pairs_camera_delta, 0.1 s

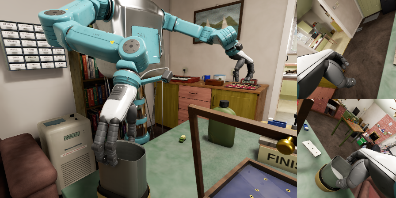R -57 107 343, 4 97 24, -42 24 -88, 61, tips 15 10 125, 21 85 126, 4 85 125. L 458 -98 777, 2 97 25, -97 8 -24, 45, tips 15 -17 125, 22 -77 125, 4 -77 125. Base. Camera 350, -3 -97 -25

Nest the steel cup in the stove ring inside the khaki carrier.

R: position x=+1 y=+32 z=+9 rotation rx=+0.0 ry=+0.0 rz=+0.1 grip=-15 thumb thumb_x=+1 thumb_y=+19 thumb_z=-2 index index_x=+0 index_y=-12 index_z=-1 middle middle_x=+1 middle_y=-7 middle_z=-1 | L: position x=+0 y=+0 z=+0 grip=-1 thumb thumb_x=+1 thumb_y=+0 thumb_z=+0 index index_x=+0 index_y=+0 index_z=+0 middle middle_x=+0 middle_y=+0 middle_z=+0 | base forward=+0 left=+0 turn_left=+0.0
